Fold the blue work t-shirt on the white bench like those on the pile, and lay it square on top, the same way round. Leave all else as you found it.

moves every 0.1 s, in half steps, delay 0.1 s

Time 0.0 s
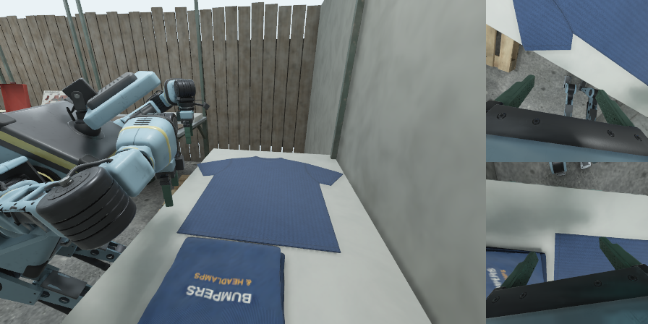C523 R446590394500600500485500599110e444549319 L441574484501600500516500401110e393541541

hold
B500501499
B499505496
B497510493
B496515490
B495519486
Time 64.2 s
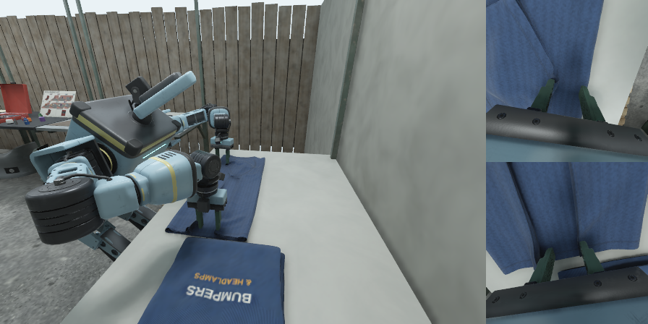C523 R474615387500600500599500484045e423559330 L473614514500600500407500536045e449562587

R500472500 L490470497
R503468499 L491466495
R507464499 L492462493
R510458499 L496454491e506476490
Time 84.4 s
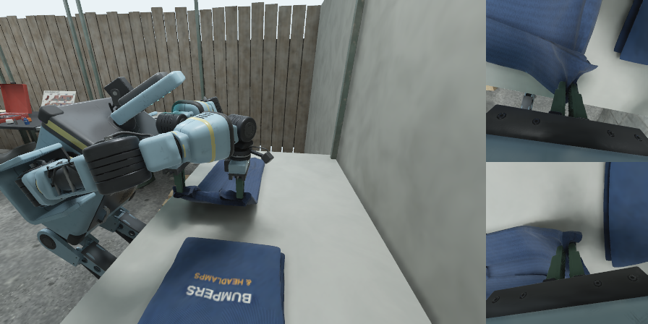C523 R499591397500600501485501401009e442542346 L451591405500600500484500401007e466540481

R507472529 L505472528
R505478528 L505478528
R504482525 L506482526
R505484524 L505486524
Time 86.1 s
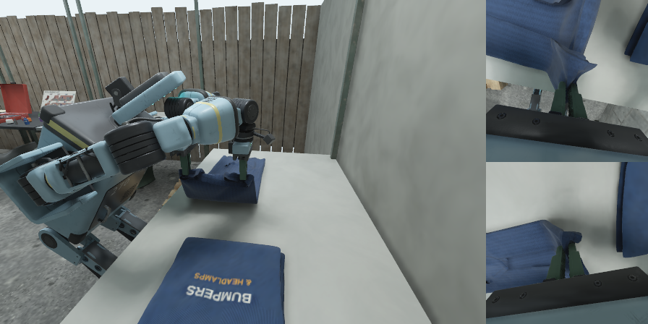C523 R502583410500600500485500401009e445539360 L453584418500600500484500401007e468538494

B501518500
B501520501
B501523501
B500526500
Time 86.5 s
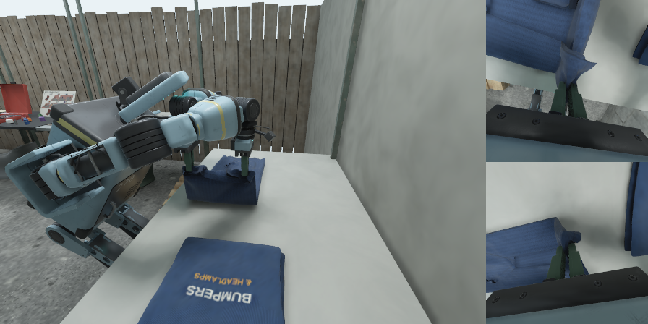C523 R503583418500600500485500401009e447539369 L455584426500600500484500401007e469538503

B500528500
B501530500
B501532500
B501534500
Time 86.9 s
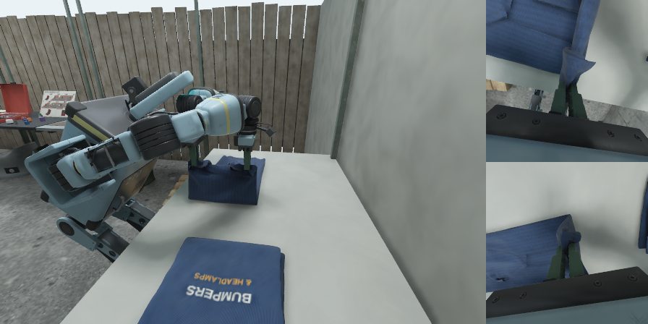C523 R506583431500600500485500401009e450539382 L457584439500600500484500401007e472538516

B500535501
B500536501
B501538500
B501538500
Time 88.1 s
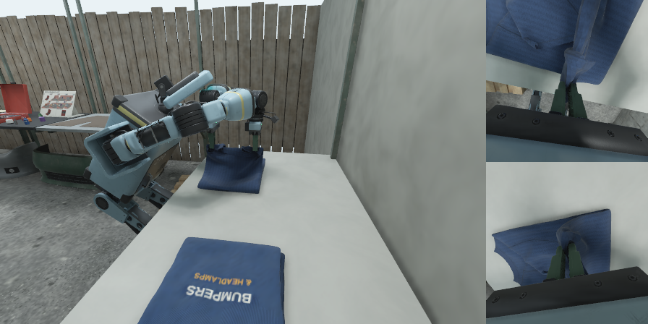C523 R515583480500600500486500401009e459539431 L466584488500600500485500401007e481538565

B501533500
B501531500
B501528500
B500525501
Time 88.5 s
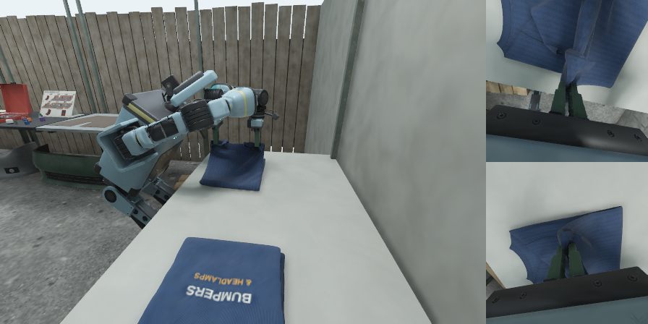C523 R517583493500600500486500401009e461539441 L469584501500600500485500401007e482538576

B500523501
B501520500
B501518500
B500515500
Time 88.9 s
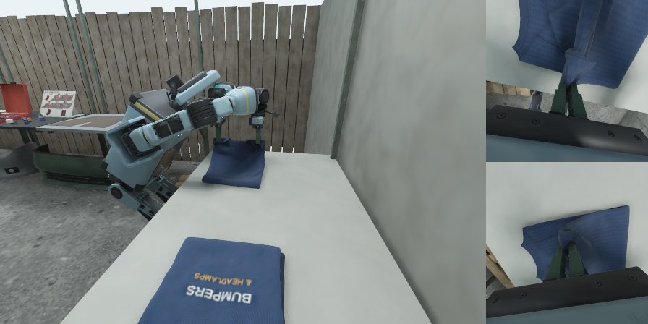C523 R519583504500600500486500401009e464539454 L471584512500600500485500401007e485538588

B500511500
B500508500
B500505500
hold
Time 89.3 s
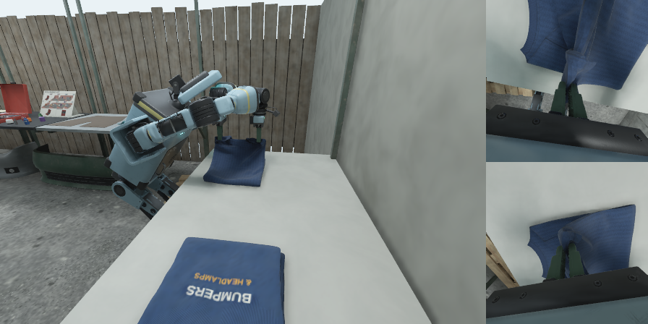C523 R520583508500600500486500401009e464539457 L471584516500600500485500401007e485538591

hold
hold
hold
hold
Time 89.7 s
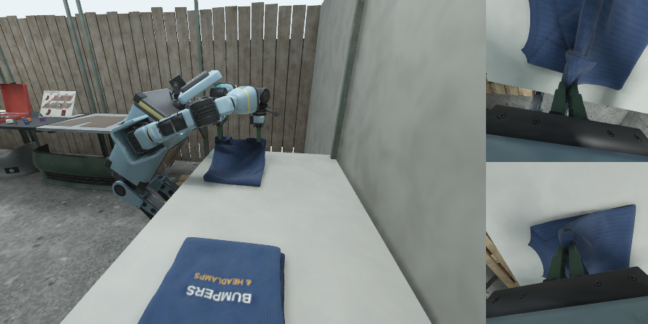C523 R520583508500600500486500401009e464539457 L471584516500600500485500401007e485538592

R502504505 L502504505
R501510510 L501510510
R503514515 L503514515
R504518518 L504518518
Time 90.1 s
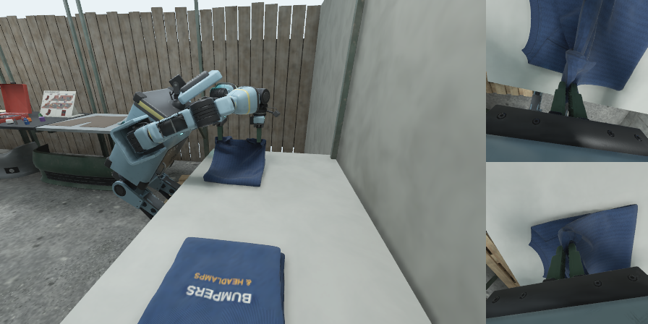C523 R520584510500600500486500401009e464540458 L471585518500600500485500401007e486538593

R503522520 L504522521
R503524523 L504524521
R505528524 L505528524
R502530524 L505530524
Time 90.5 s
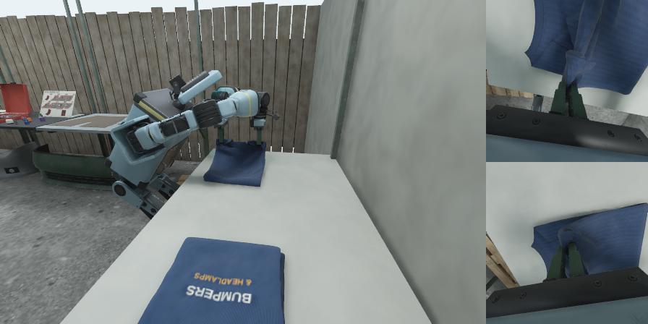C523 R521589515500600500486500401009e467543462 L472590522500600500485500401007e487542599

R502532524 L505534524
R503536523 L503536523
R503538523 L503536523
R504536521 L503536523500502500500
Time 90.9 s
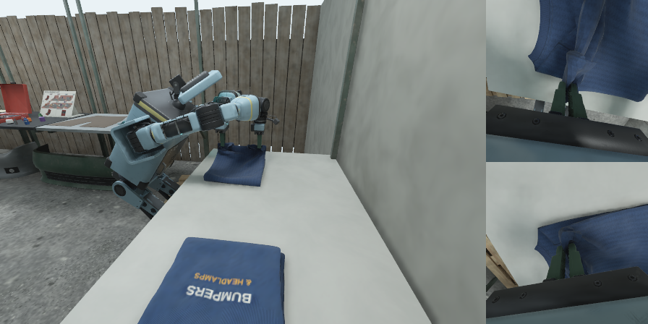C523 R522597520500600500486500401009e468547466 L473598528500600500485500401007e489547604

R503536520 L504536518
R502536517 L502536517e503514515
R504534514 L503534515e502510517
R502532513502502501500 L502532513
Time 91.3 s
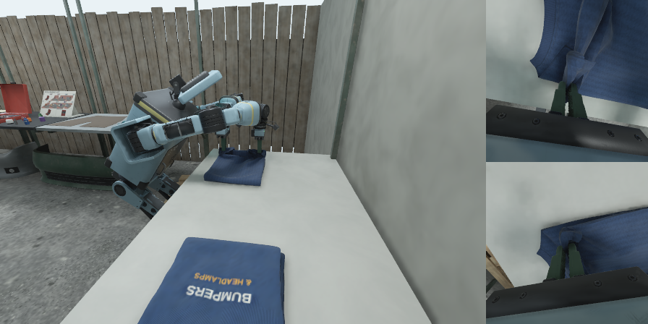C523 R523605524500600500486500401009e470551469 L474606532500600500484500401007e490550608

R500528512 L501528510
R501524507 L501524507
R502520505 L502522505
R502518505 L503518504
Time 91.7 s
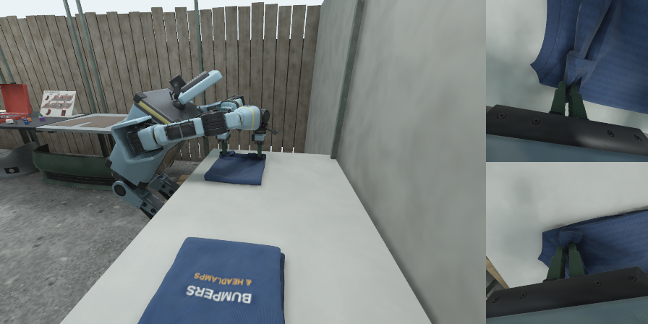C523 R523611526500600500485500401009e471554470 L474612534500600500484500401007e490553609

R501516503 L501514503
R499512502 L499510502
L499506502
hold
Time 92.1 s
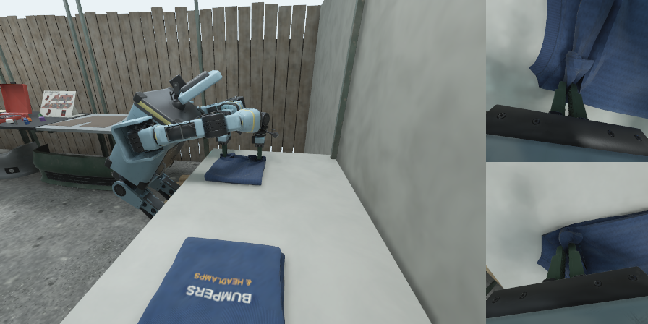C523 R523614526500600500485500401009e471555470 L474615534500600500484500401007e491555610

hold
hold
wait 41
R502500501500500500507 L500500500500500500508
hold
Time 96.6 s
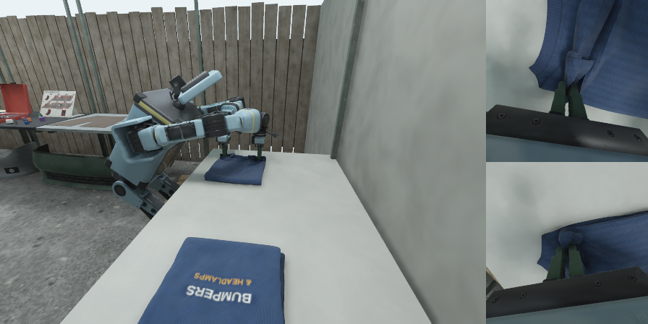C523 R523614526500600500485500401009e471555470 L474615534500600500484500401008e491555610

hold
hold
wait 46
R500500500500500500524 L501500498500500500524
hold
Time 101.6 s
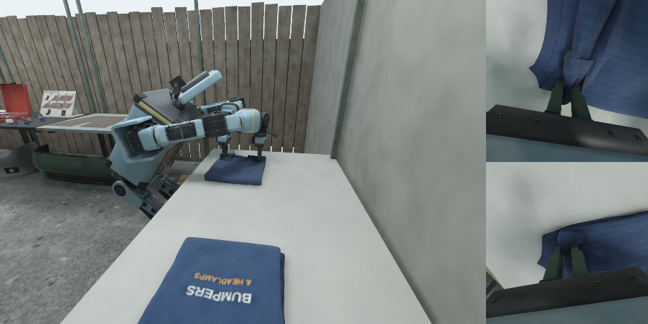C523 R523614526500600500485500401016e471555471 L474615534500600500484500401015e491555610

L500500500
hold
R500500500500500500515 L500500500500500500516
hold
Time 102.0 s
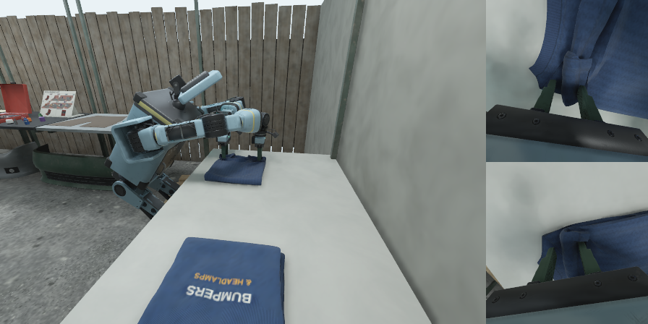C523 R523614526500600500485500401046e471555471 L475615534500600500484500401046e491555610

hold
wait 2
R499502502 L501502503
R500502504 L501502507
R502502513503500499500 L502502513503500499500
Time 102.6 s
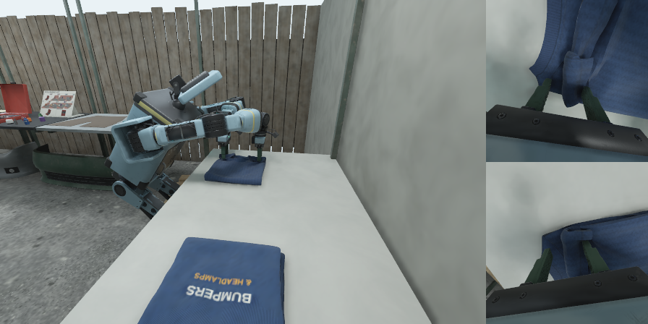C523 R523614527500600500485500401055e471555471 L475615535500600500484500401055e491555610

R503500520505500498500 L504500518505500498500
R503498523507500499500 L504498521507500499500
R504498521507500499500 L503498523507500499500
R504500521505500498500 L504500521505500498500
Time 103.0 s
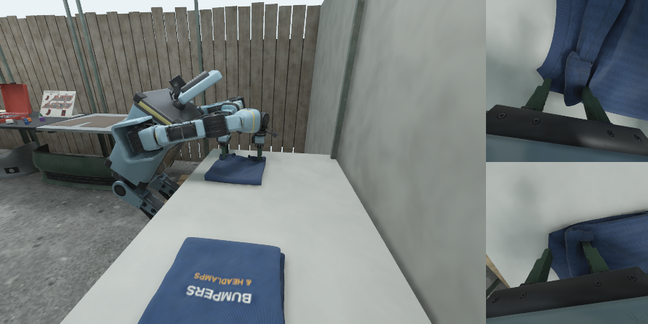C523 R524614531500600504485504401055e471556473 L475615539500600504484504401055e490554612

R503500520505500498500 L504500521505500498500
R503498520508500498500 L503498520507500499500
R504498521508500498500 L503498520507500499500
R504500521505500498500 L504500521507500499500
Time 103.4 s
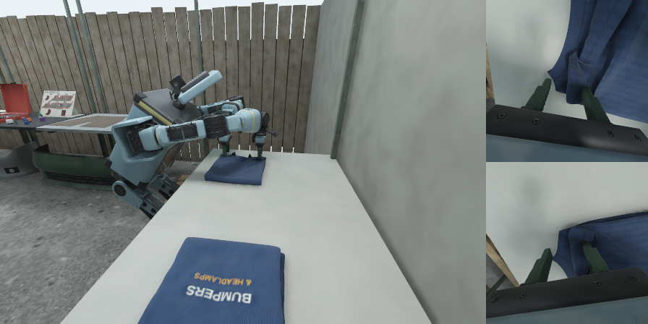C523 R524614535502600509485510402055e472557474 L476615543501600509484509402055e490554614

R503500523505500498500 L503500523507500499500
R503498523507500499500 L503498523505500498500
R503498520507500499500 L504498521505500498500
R503498520505500498500 L504498521507500499500e496490507
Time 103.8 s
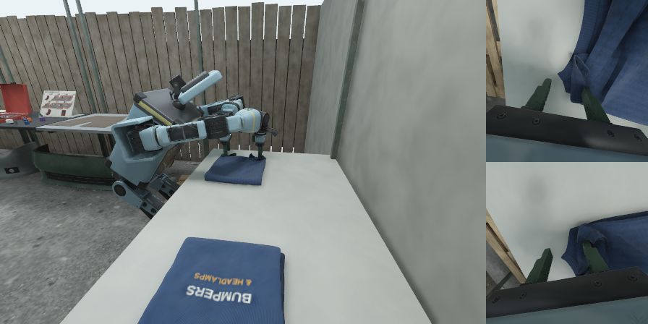C523 R525614539502599513485514402055e472558476 L477615547502599513484513402055e489553616

R503498520505500498500 L503498520507500499500e496488507
R503492515 L501492514
R502486508500500500500 L501486507
R501482503 L501480503498500499500
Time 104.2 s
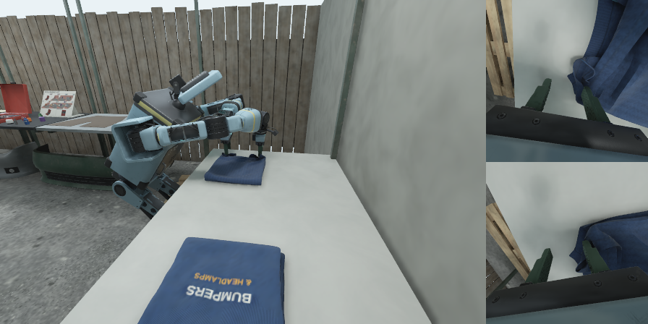C523 R526612544503599517485517403055e472558479 L477613552502598517484517403055e488551618

R501476498497500501500 L501476498
R499470493 L499472493497500501500
R497466489 L497466489
R498462483497500501500 L497462485
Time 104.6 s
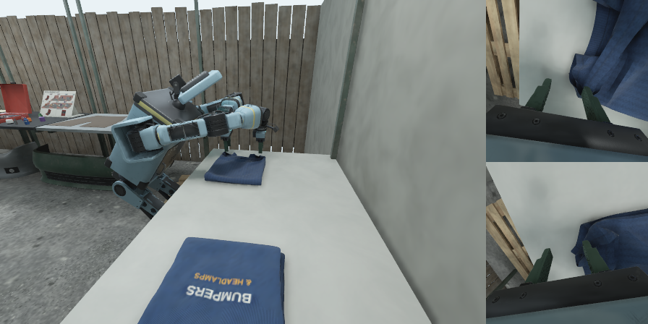C523 R526607543503599516485516402055e471555479 L477608551502599515484516402055e488548619

R497456480 L497456480498500499500
R498452476 L496452475497500501500
R496454475 L496454475
R498472483 L497472485
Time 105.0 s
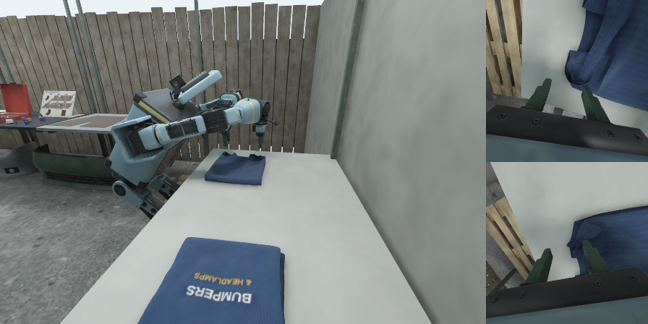C523 R525597538502599515485515402055e470550476 L477598546502599514484514402055e487543614

L498492495
R500500500
hold
R500500500498500499500
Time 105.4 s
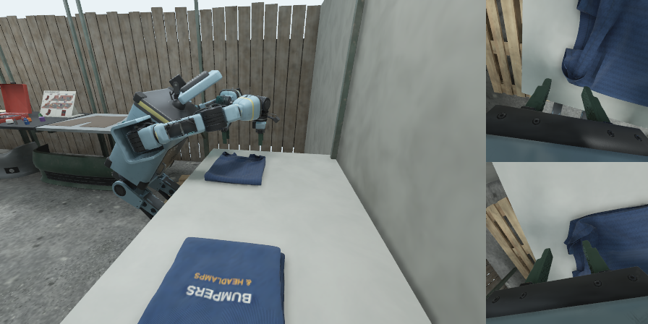C523 R525594537502599515485515402055e470549475 L476595545502599514484514402055e487543614

hold
hold
B500498500
B500494500
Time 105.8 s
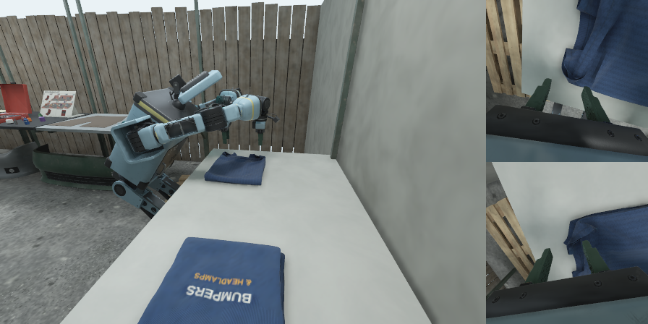C523 R525594537503599514485514402055e470549475 L476595545502599514484514402055e487543613

B501490500
B501486500
B501483500
B502480500
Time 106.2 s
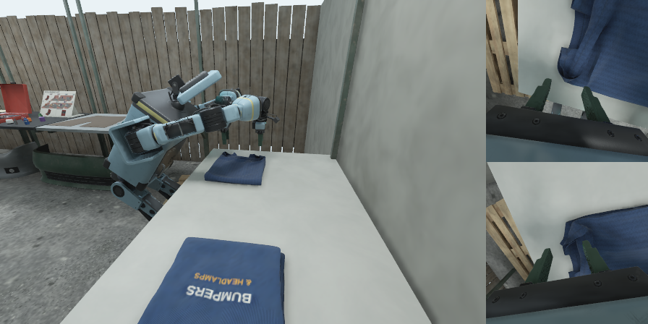C523 R524594533503599514485514402055e469549471 L476595541502599514484514402055e486543610

B502476500
B502473500
B502471500
B502468500
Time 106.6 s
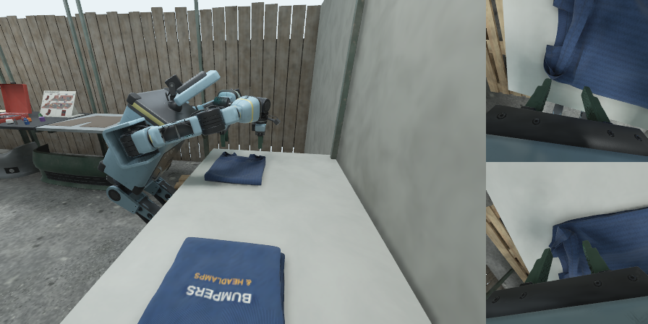C523 R524594521503599514485514402055e468549458 L475595529502599514484514402055e485543596

B503466500
B503465500
B503463500
B502463499
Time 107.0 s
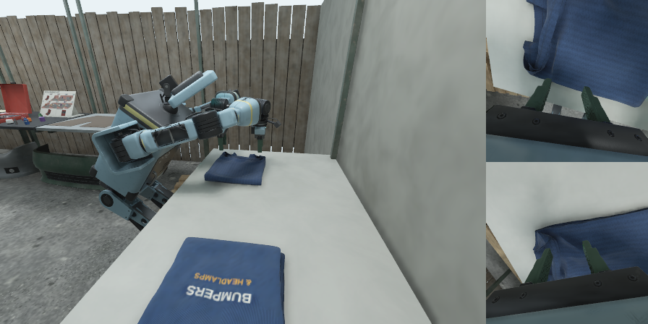C523 R522594508503599514485514402055e467549447 L474595516502599514484514402055e484543585

B502462499
B503462500
B503463500
B503463500
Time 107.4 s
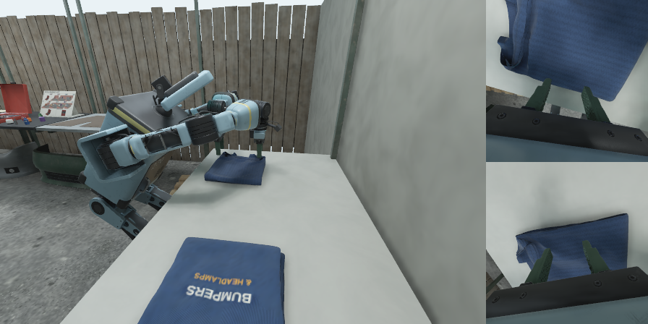C523 R521594489503599514485514402055e465549426 L472595497502599514484514402055e482543564

B503464500
B503466500
B502469500
B502471500
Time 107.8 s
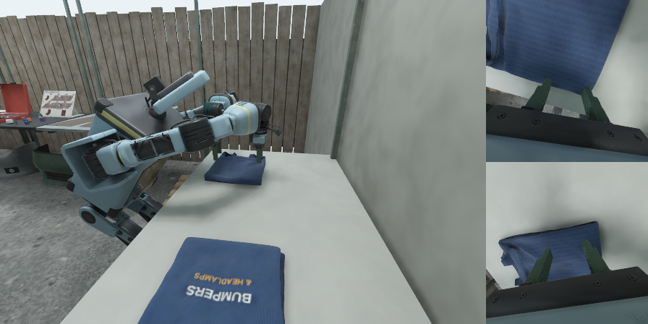C523 R519594473503599514485514402055e464549410 L471595481502599514484514402055e481543549

B502473500
B502475500
B501479500
B501482500
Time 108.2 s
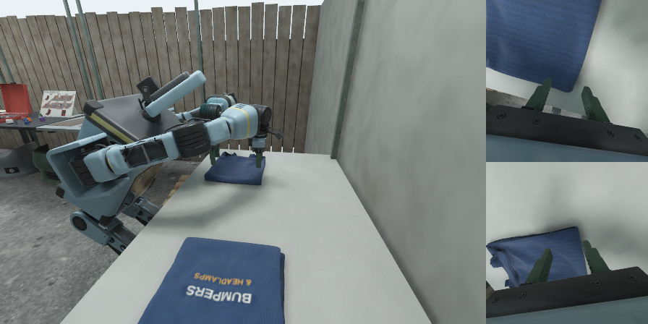C523 R518594462503599514485514402055e463549400 L470595470502599514484514402055e480543538

B501486500
B501490500
B501494500
B500497500
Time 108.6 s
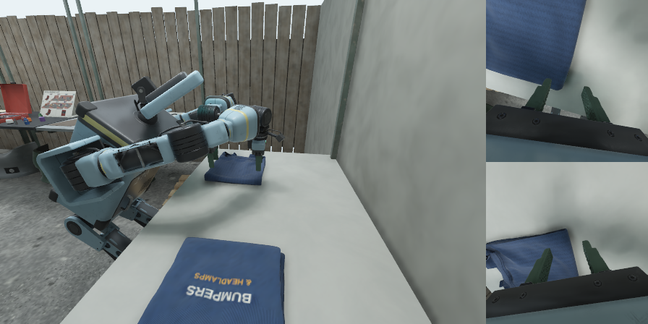C523 R518594456503599514485514402055e463549395 L469595464502599514484514402055e480543533

hold
hold
hold
hold
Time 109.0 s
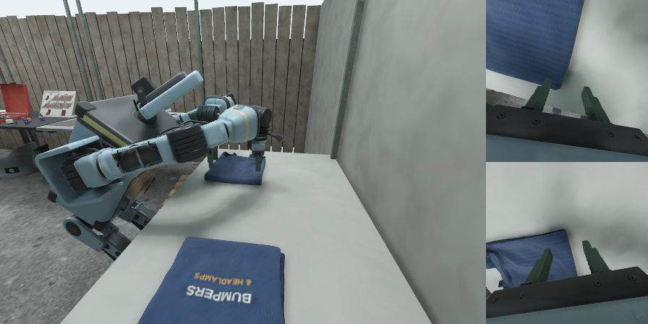C523 R518594456503599514485514402055e463549395 L469595464502599514484514402055e480543533

R497502501503500499495 L497502501503500499495
R493506501505500498500 L494504499505500498500
R492508498507500499500 L492506498508500498500
R489510499510500499500 L491508500510500499500
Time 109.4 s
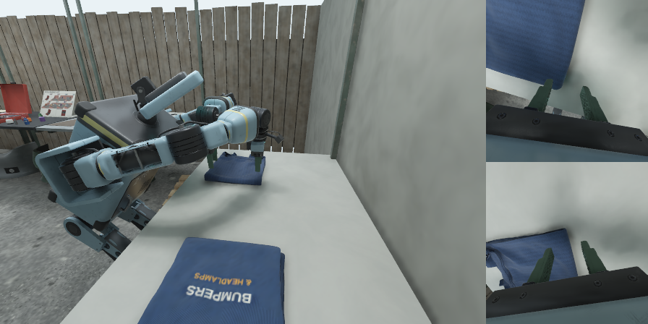C523 R517595456503598517485517403050e463550391 L468596464503598518484518403050e480542530

R489512499513500498500 L490512501512500500500
R488514500514500499500 L489514499513500498500
R488516500514500499500 L489516499515500497500
R488518500515500497500 L491518500515500497500
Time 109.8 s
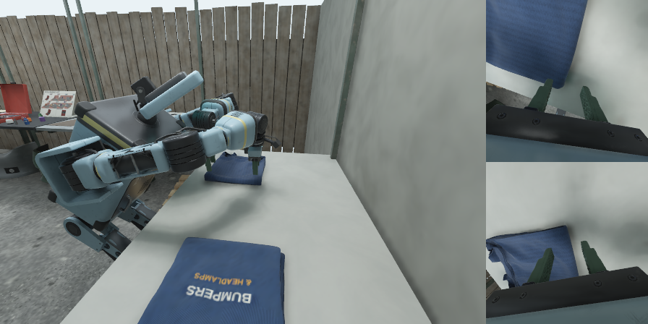C523 R515598456504597526485526405050e463551385 L466599464504597526485526405050e480542526

R491520500517500498500 L493520501515500497500
R491524500517500498500 L493522501517500498500
R493524501517500498500 L493524501518500496500
R495526502517500498500 L493526501518500496500
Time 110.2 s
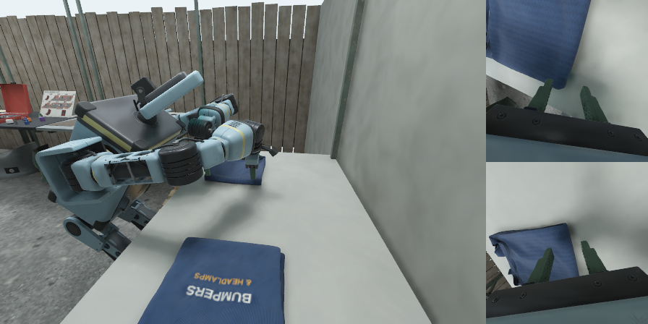C523 R512604456506592539486539409050e462558374 L464604464506592539485540409050e481542516

R496524503520500497500 L496526503517500498500e494492462
R496524503520500497500 L499526502517500498500e488480461
R496524503517500498500 L499524502515500497500e489488462
R498524503515500497500 L498524503515500497500
